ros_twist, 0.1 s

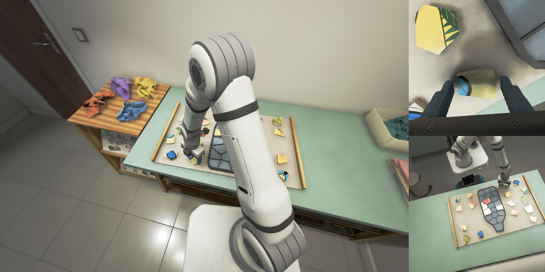R 408 247 32, 1 0 -100, -58 -81 -1, 67. Base. Camera -1 157 739, 62 5 -79, 9 -100 0

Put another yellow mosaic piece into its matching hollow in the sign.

twist: {linear: {x: 0.002, y: 0.002, z: -0.009}, angular: {x: 0.00, y: 0.00, z: 0.00}}
gripper: {position: 0.067}
cmd_vel: {linear: {x: 0.000, y: 0.000}, angular: {z: 0.00}}
